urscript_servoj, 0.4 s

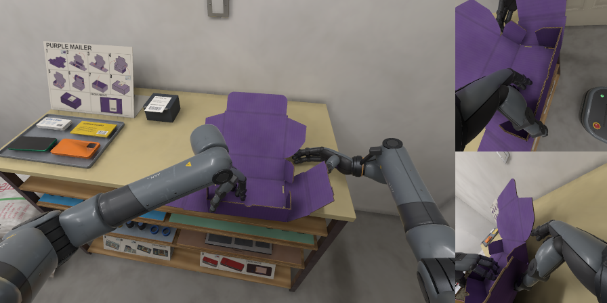R joints 38 27 -6 51 102 -78 0, 637 -157 913, -39 88 -26, 92 37 -13, 96, tips 17 -13 121, 29 106 123, 6 107 125, -18 107 121. L joints 33 38 -45 113 49 -87 24, 484 69 891, -33 17 -93, -72 59 36, 96, tips 18 9 122, 29 -105 124, 6 -105 125, -18 -107 121. Torso joints 687. Base. Camera 128 13 1445, 71 11 -70, 15 -99 0
servoj([0.6572, 0.4729, -0.1042, 0.8986, 1.7781, -1.3560, -0.0056]) # right
rq_move(0) # right
set_thumb([0.017, -0.013, 0.121]) # right
set_index([0.029, 0.106, 0.123]) # right
set_middle([0.006, 0.107, 0.125]) # right
set_ring([-0.018, 0.107, 0.121]) # right
servoj([0.5785, 0.6596, -0.7919, 1.9741, 0.8606, -1.5207, 0.4263]) # left
rq_move(0) # left
set_thumb([0.018, 0.009, 0.122]) # left
set_index([0.029, -0.105, 0.124]) # left
set_middle([0.006, -0.105, 0.125]) # left
set_ring([-0.018, -0.107, 0.121]) # left
set_torso([0.687])
set_base([0.000, 0.000, 0.0000])

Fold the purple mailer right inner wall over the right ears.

servoj([0.5414, 0.5070, -0.1831, 1.1561, 1.7959, -1.3281, 0.2900]) # right
set_thumb([0.018, -0.009, 0.123]) # right
set_index([0.029, 0.106, 0.124]) # right
set_ring([-0.018, 0.106, 0.121]) # right
servoj([0.5855, 0.6482, -0.8025, 1.9330, 0.8806, -1.5250, 0.4113]) # left
set_thumb([0.017, 0.007, 0.122]) # left
set_index([0.029, -0.106, 0.123]) # left
set_middle([0.006, -0.125, 0.121]) # left
set_ring([-0.018, -0.106, 0.121]) # left
set_base([0.000, 0.000, -0.0001])
